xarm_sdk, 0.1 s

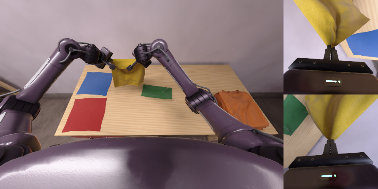R 648 4 1178, 71 1 -71, 49 71 50, 2. L 645 212 1180, 71 -10 -70, -49 63 -60, 2. Base. Head 0 58. Camera 124 6 1594, 53 0 -85, 0 -100 0
right.set_servo_cartesian([647.7, 3.6, 1178.3, 144.7, 30.2, 125.8])
right.set_gripper_position(14)
left.set_servo_cartesian([645.3, 212.0, 1180.3, -139.3, 23.3, -123.0])
left.set_gripper_position(17)
base.move(0.0, 0.0, 0.0)
head.move(0.0, 58.1)

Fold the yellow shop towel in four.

right.set_servo_cartesian([649.2, 0.4, 1177.3, 144.8, 30.2, 125.4])
right.set_gripper_position(0)
left.set_servo_cartesian([646.5, 213.0, 1179.3, -139.7, 23.6, -122.9])
left.set_gripper_position(35)
base.move(-3.5, 4.5, 0.4)
